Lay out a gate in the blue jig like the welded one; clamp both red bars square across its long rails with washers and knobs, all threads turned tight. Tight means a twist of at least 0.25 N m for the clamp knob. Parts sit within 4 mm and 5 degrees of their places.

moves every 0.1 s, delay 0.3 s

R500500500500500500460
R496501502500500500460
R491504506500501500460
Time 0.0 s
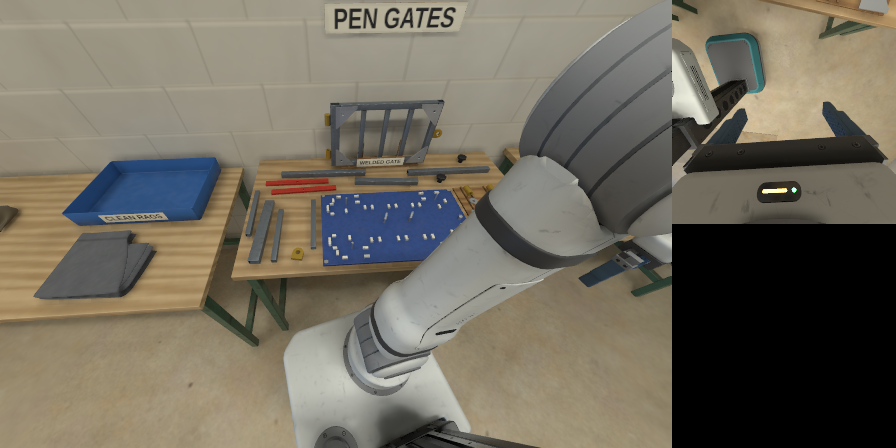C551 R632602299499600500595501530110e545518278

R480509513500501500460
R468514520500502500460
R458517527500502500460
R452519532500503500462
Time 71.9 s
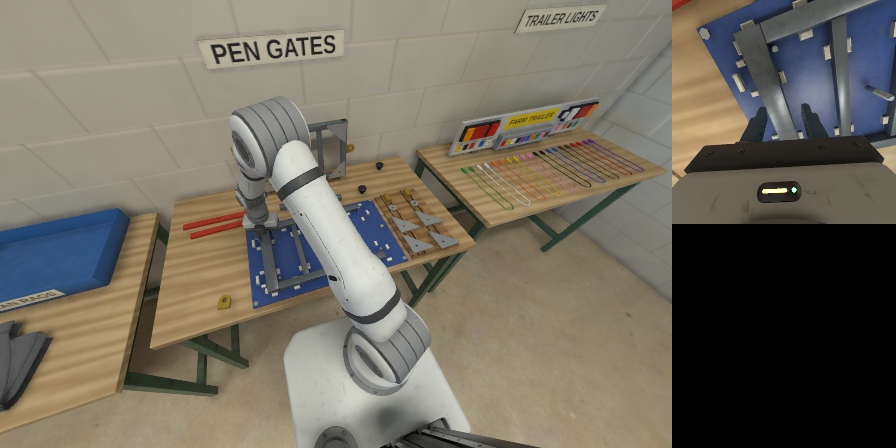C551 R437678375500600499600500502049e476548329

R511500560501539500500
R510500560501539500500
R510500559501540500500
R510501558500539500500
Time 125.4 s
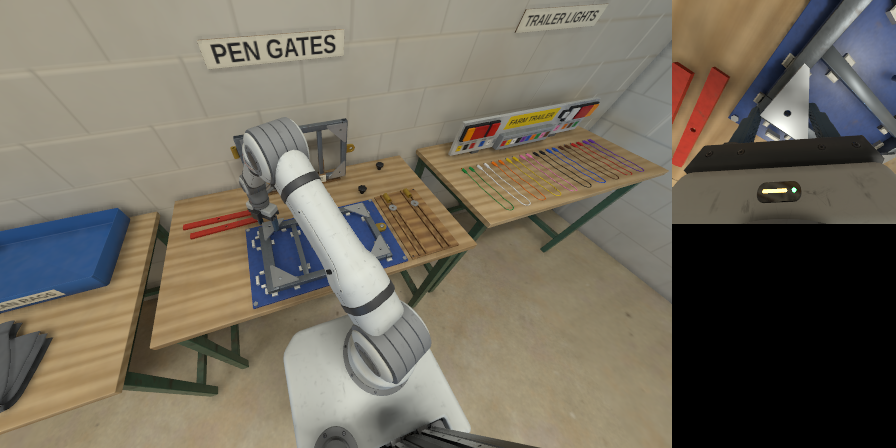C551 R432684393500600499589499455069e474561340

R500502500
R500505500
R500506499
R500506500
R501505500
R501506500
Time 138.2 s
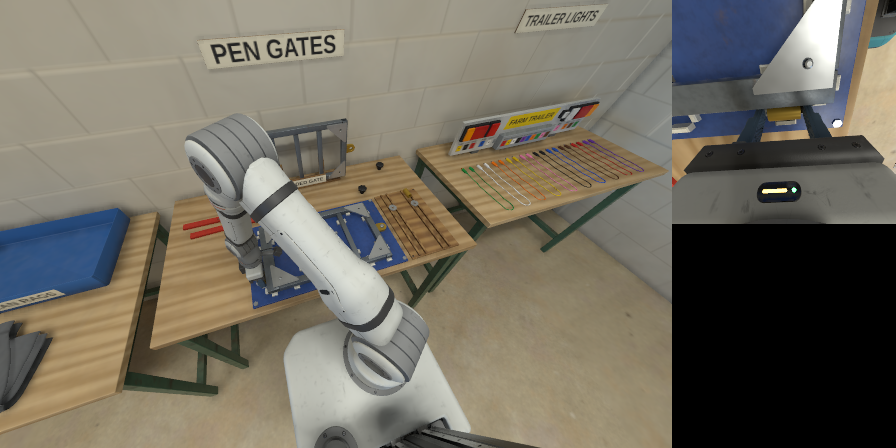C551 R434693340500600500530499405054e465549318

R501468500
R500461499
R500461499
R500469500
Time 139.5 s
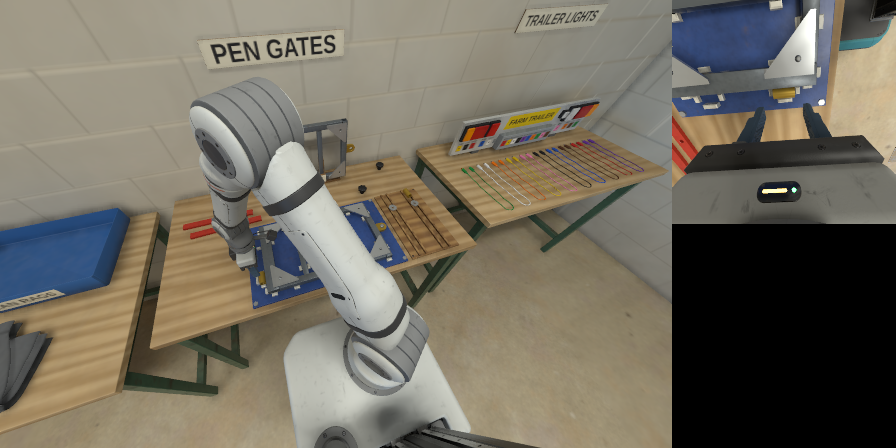C551 R434672340500600500530499405054e476536309

R499501500 B522501568
R499500499 B525502581
R499500499 B525503588
B524504585
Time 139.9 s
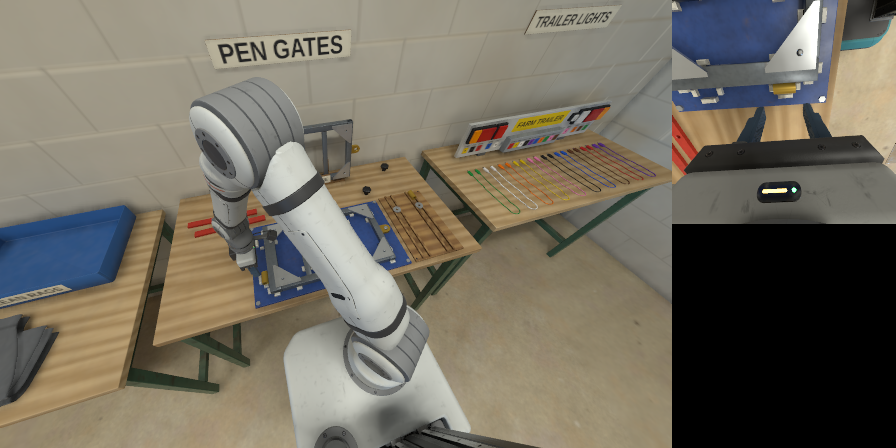C551 R434672340500600500530499405054e475536309

B520506571
B513507550
R501499500 B506508524
B504510495
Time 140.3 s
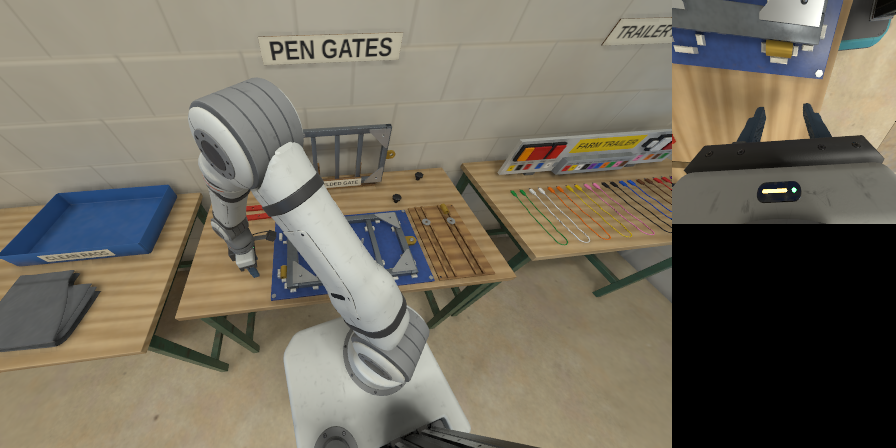C551 R434672339500600500530499405054e476536309

R501500501 B507510474
R501500502 B513510452
B519509427
R501500502 B523508408
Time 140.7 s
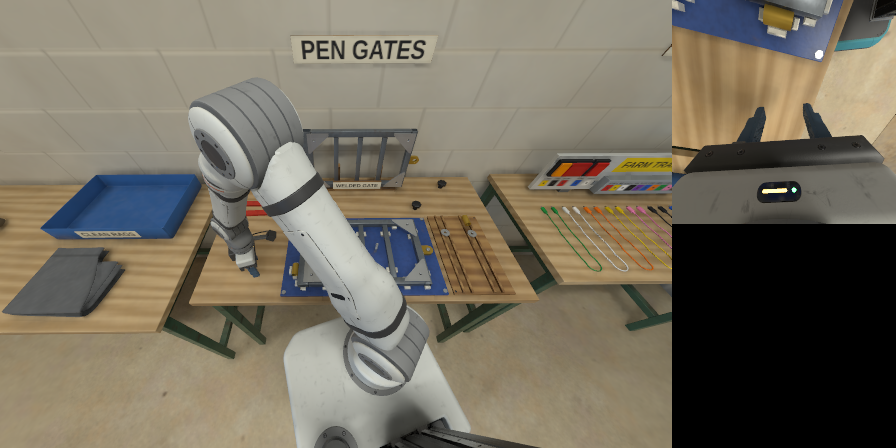C551 R434672339500600500530499405054e476536309

R501500501500501500500 B524507395
R501500501 B522506391
B519505399
B513503418
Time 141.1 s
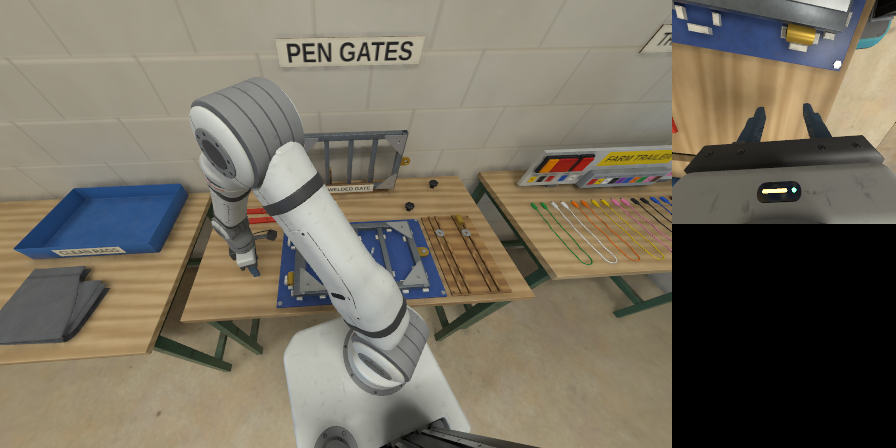C551 R434672340500600500530500405054e477536312

B508501447
R500500498
R499500497500499500500
hold
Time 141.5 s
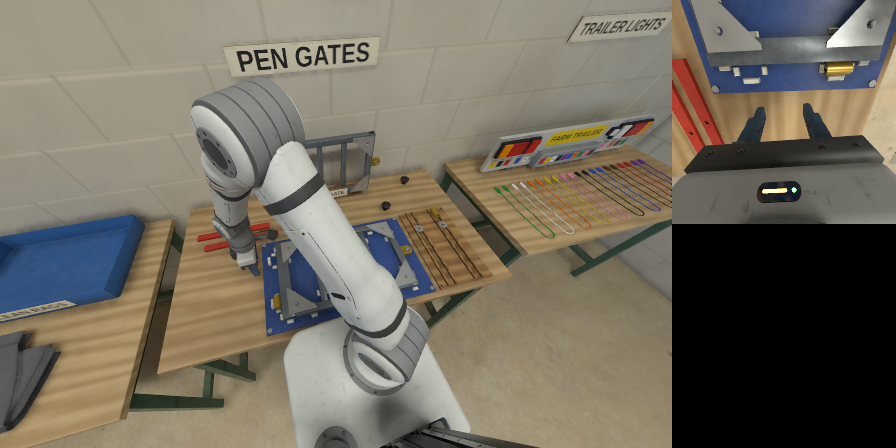C551 R434672340500600499529499404054e477536310

hold
hold
hold
hold
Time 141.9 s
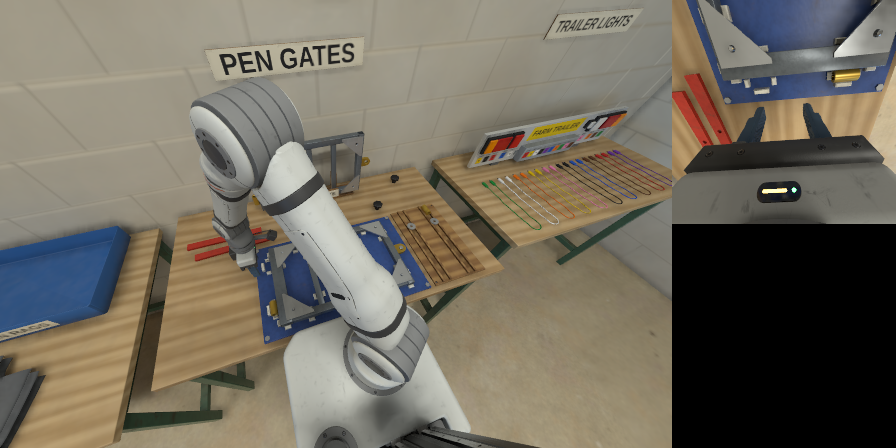C551 R434672340500600499530499405054e476536309

hold
R507500503500500500504 B500500500
R515500507
R530501515
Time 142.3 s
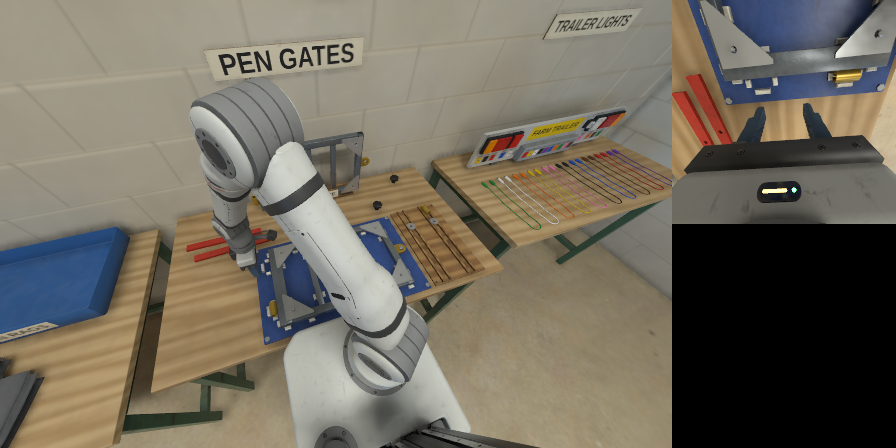C551 R434672340500600499530499405054e476536309

R542501521
R552501526
R557501528
R559502529
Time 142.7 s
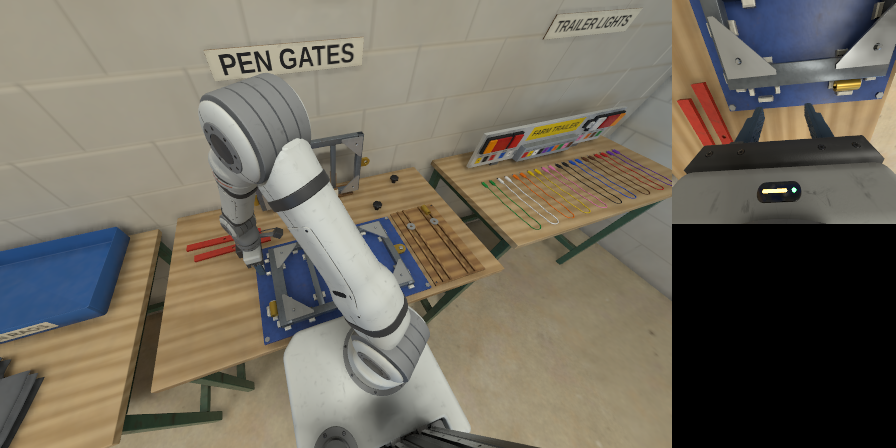C551 R443672344500600499530499405058e482534313

R559502530
R559502530
R560502529
R560502529
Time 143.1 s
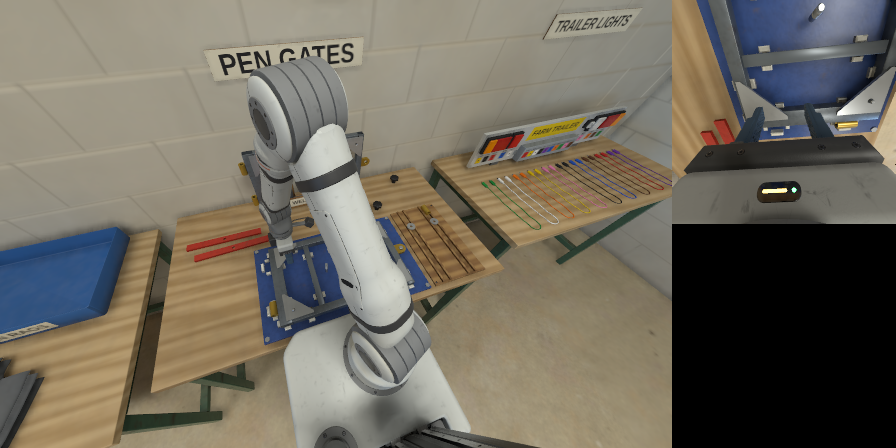C551 R466673355500600499530499405058e494532320

R559502530
R559502530
R559501530
R560501530
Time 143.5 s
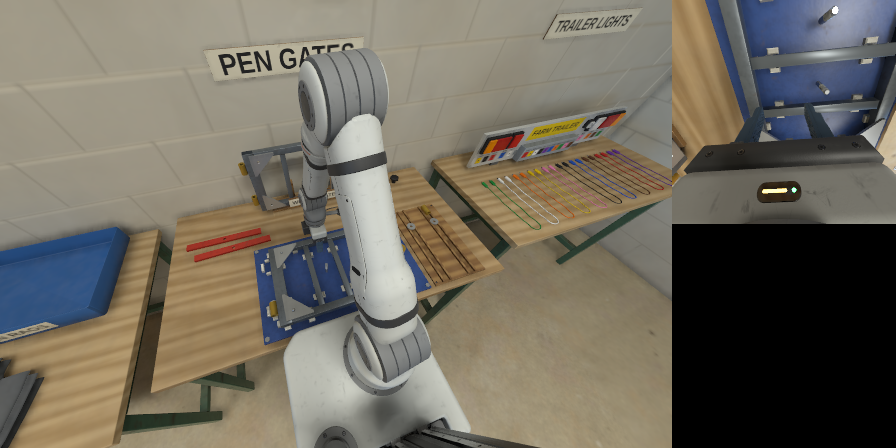C551 R490674367499600499530499405058e508533327

R559502530
R559502530
R559502530
R560502531
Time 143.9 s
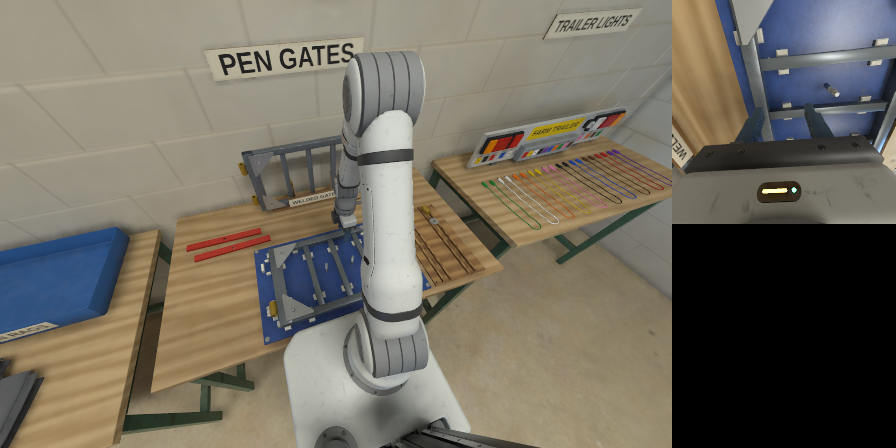C551 R515674379499600499530499405058e521536334

R560502530
R559502530
R559501530
R559502530
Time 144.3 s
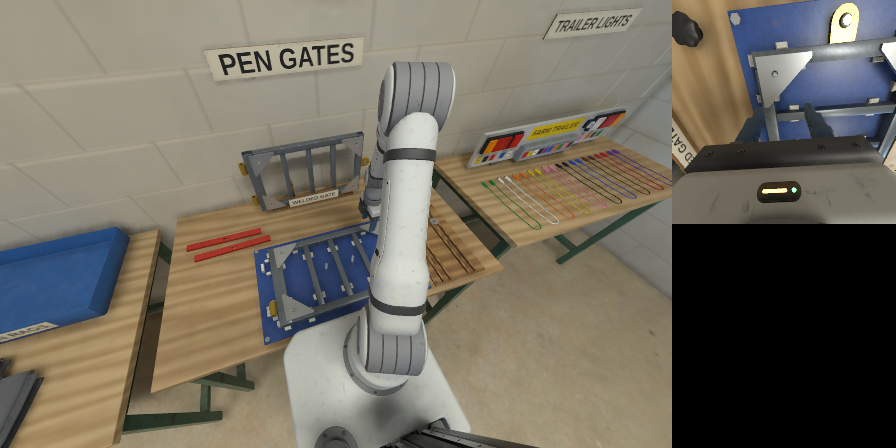C551 R539675391499600499530499405058e535541340

R559502530
R559502529
R559502529
R558503529
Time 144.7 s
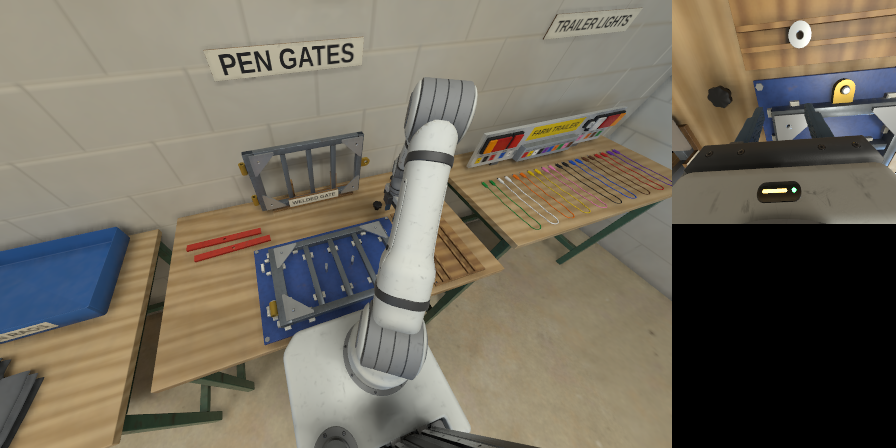C551 R563676404499600499530499405058e548549345

R557504529
R552505526
R543507522
R528508515
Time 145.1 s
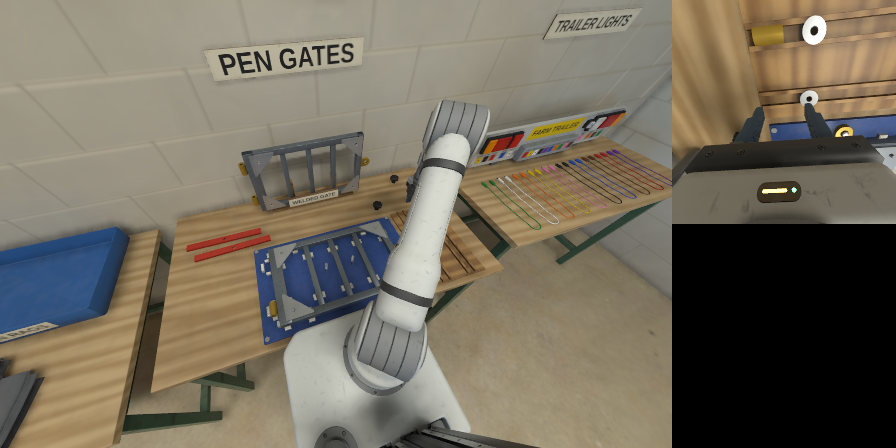C551 R588677416499600499530499405058e561562351

R515508508
R506504503
hold
hold
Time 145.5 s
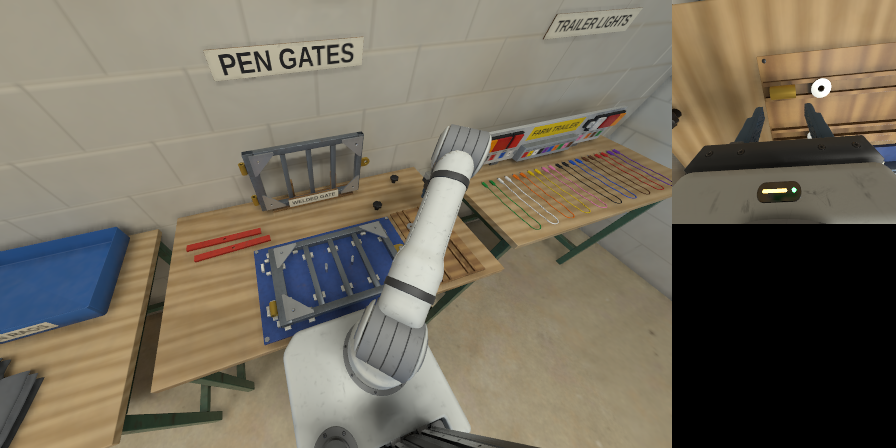C551 R603680423499600499530499405058e567572354

hold
hold
hold
hold
R499506500
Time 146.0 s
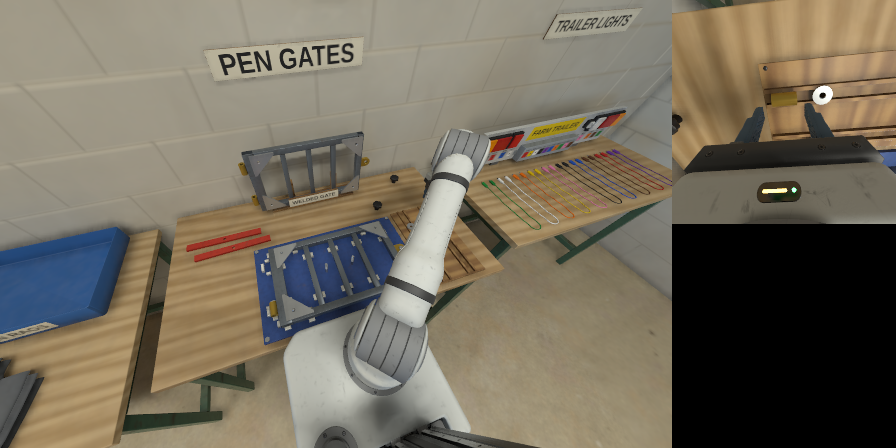C551 R604681424499600499530500405058e568573354

R499513500500501500500
R500523500
R500528500
R500524499
R500514499
R500505499
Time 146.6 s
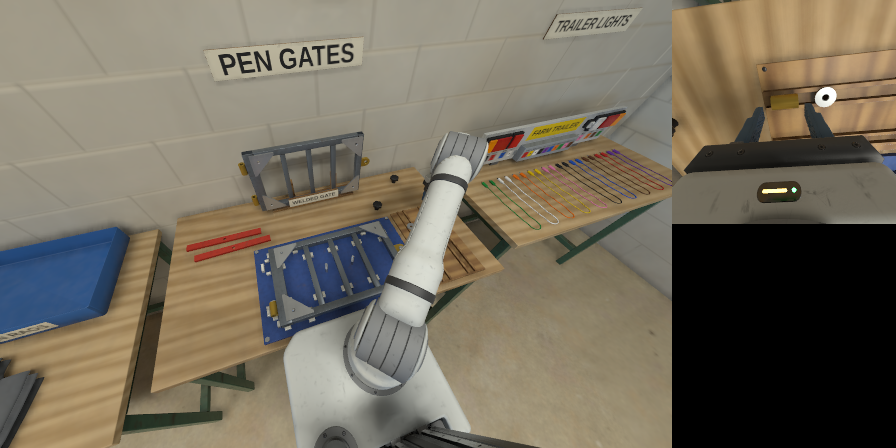C551 R604686424499600499529500404058e568576355

R500502500
hold
R500500500500500500460
R500500500500500500460
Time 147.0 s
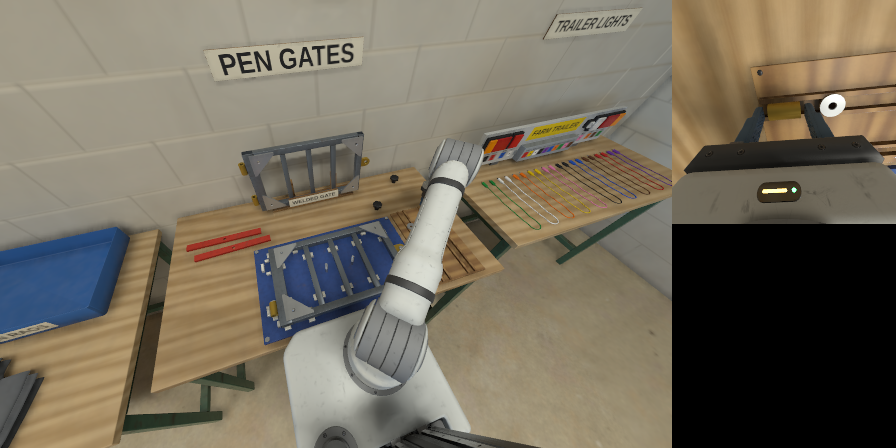C551 R604693424499600499529500404058e569580357

R500500500500500500460
hold
R500500500500500500460
R500500500500500500490
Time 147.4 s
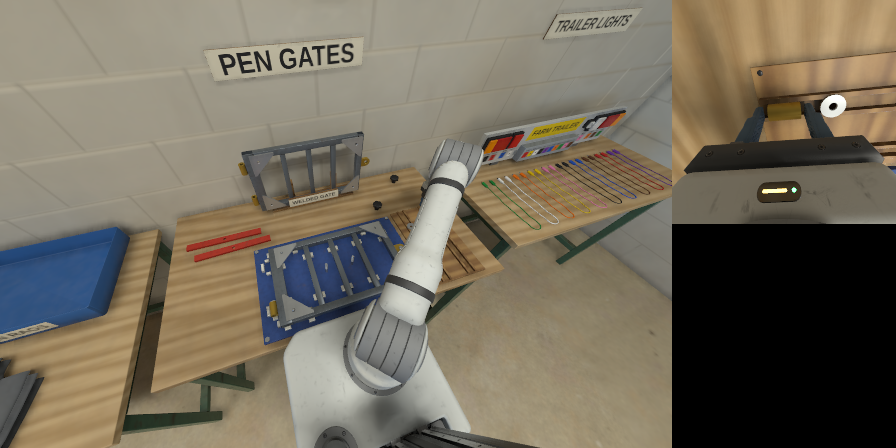C551 R604693424499600499529499404048e569581357

R500500500500500500490
R500500500500500500490
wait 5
R500493499
R498484499
R493469497
R484459493
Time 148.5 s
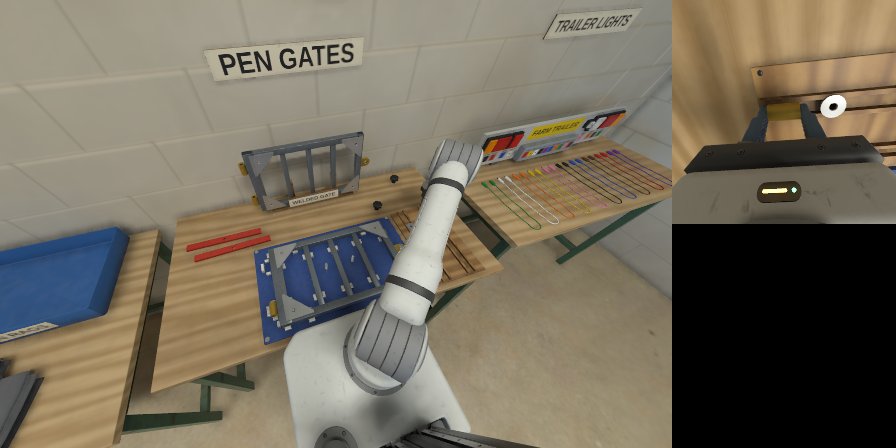C551 R604693424499600499529499404045e569580357

R468461486
R454471480
R445484476
R442494475
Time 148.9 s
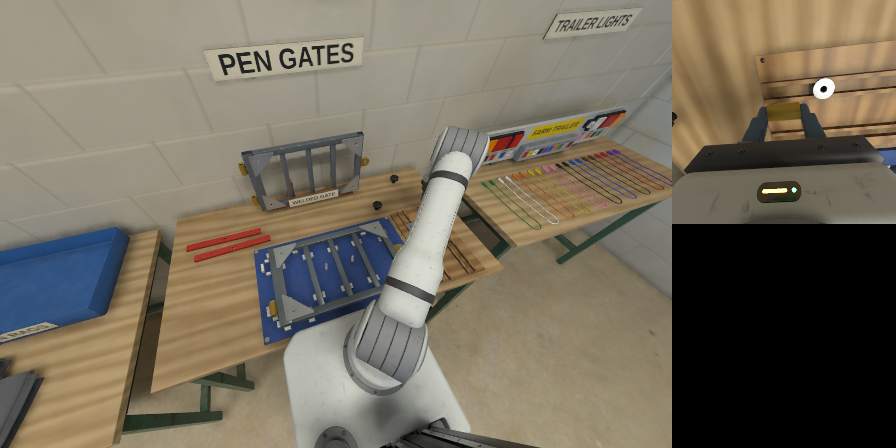C551 R597679421500600500529500404045e564567352

R441499474
R441500475
R441499475
R441499475
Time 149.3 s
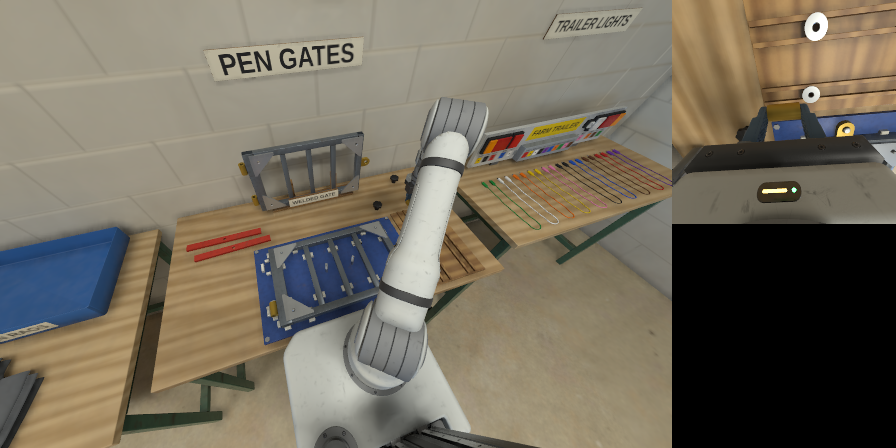C551 R574675411500600499529499404045e551552347

R441499474
R441500474
R441500475
R442499475
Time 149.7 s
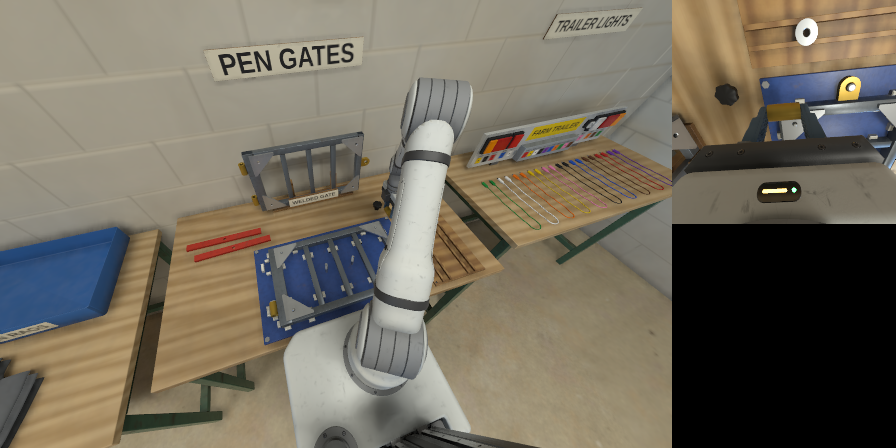C551 R549675400500600499529499404045e538544343

R442499475
R441499475
R441500475
R441499475
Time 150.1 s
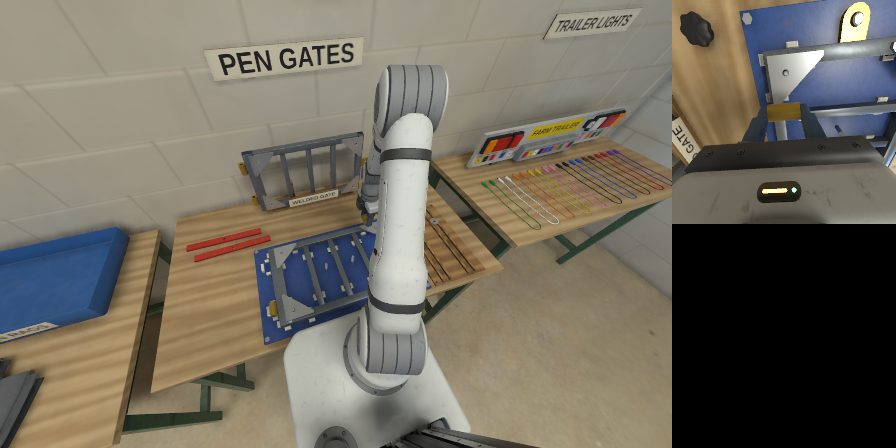C551 R525675390500600499529499404045e525539338

R441499475
R441499475
R441500475
R441500475
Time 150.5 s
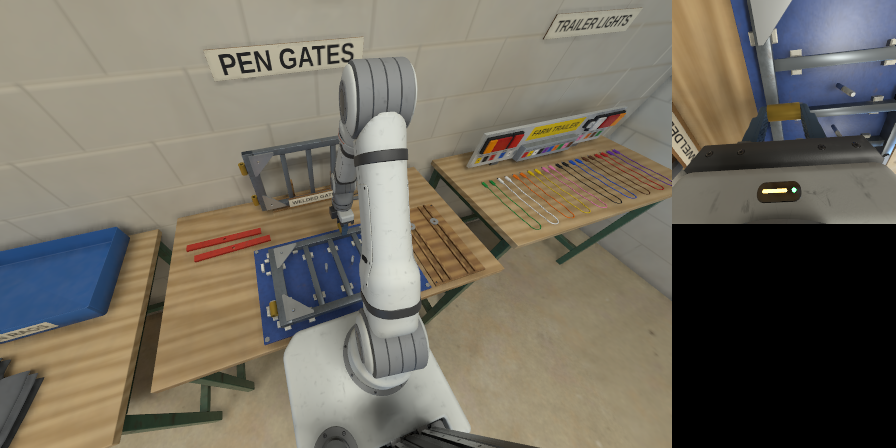C551 R501675379501600499529499404045e512536333

R441499475
R441499475
R440500475
R440500476
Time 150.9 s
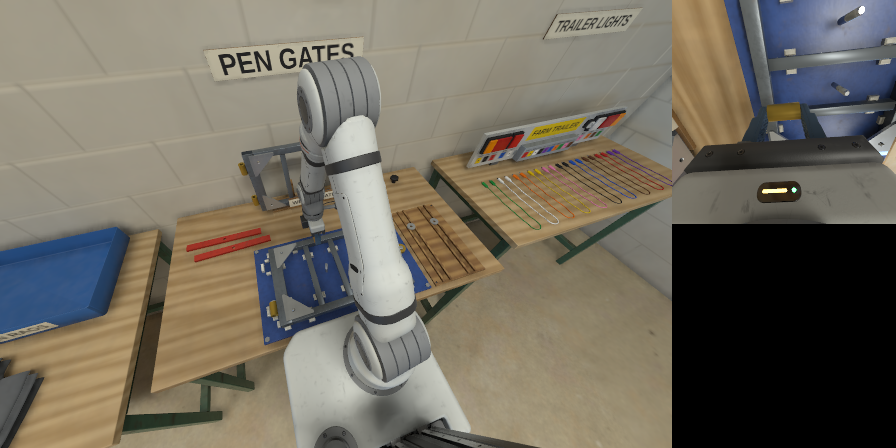C551 R477675369501600499529499404045e498535327

R441502476
R443504477
R451512480
R463519485
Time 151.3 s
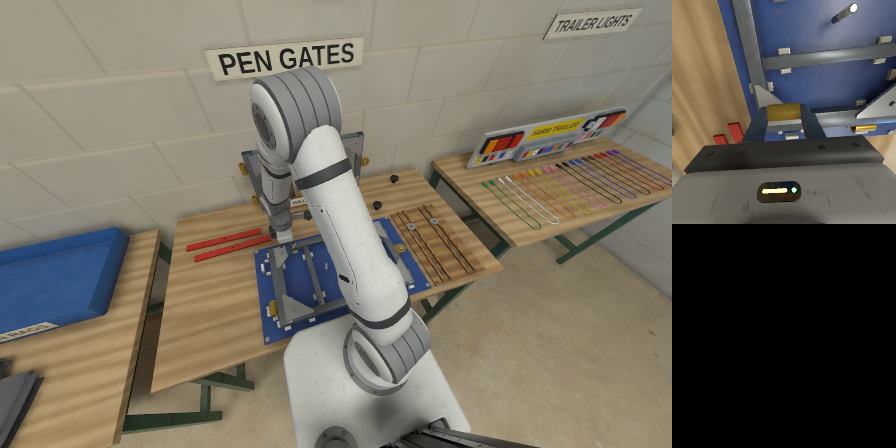C551 R452675359501600499529499404045e485537321

R479520492
R491514498
R498507500
hold
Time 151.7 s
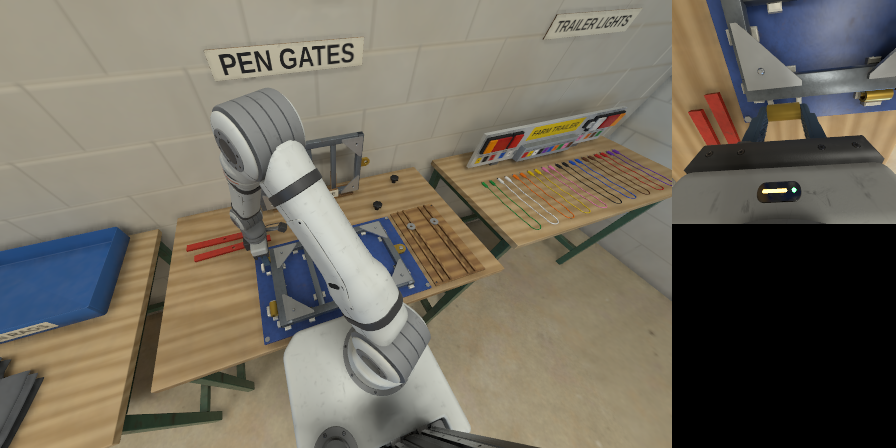C551 R437681352501600499529499404045e474543320

hold
hold
hold
hold
hold
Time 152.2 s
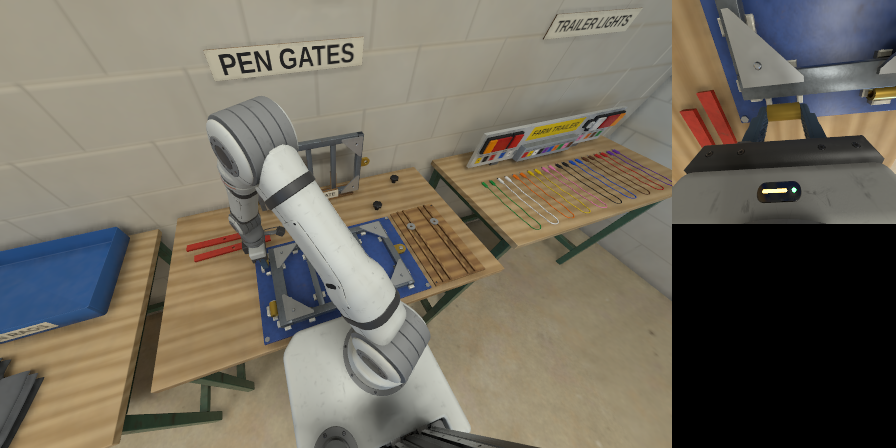C551 R436683352500600499529499404045e472545321

R500504500
R500509499500499500500
R500514499
R500515499
R500513500
R500510500
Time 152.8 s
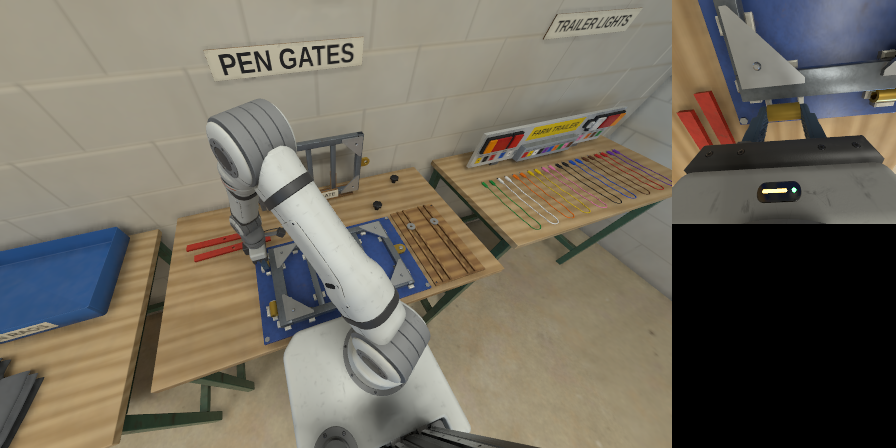C551 R436687352500600499530499405045e471547322

R500508500
R500506500
R500505500
R500503500
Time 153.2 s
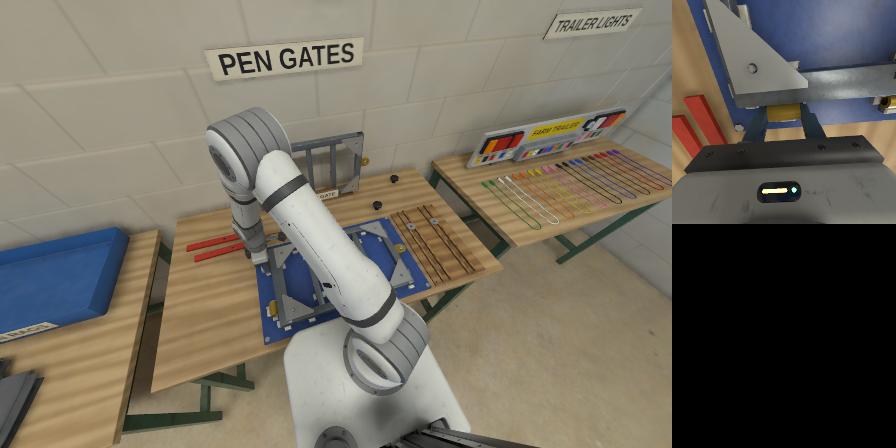C551 R436692352500600499530499405045e468550324

hold
R500500500
hold
hold
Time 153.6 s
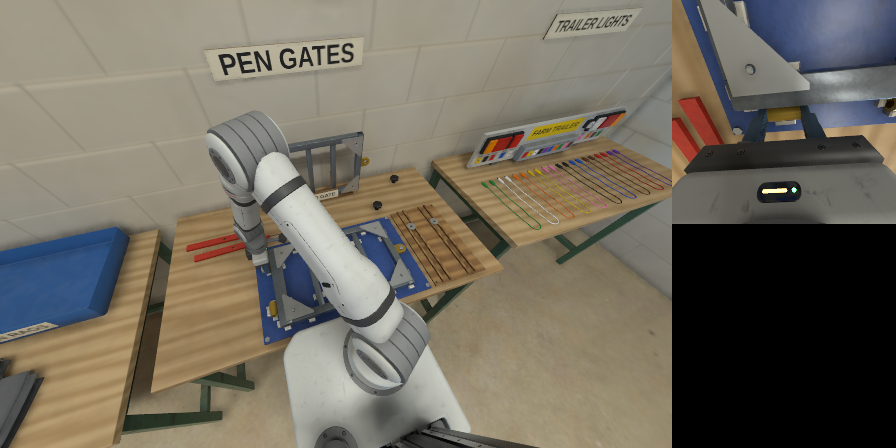C551 R436693352500600499530499405045e468551325

R500500500500500500510
R500500500500500500509
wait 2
R501498500
R501493500
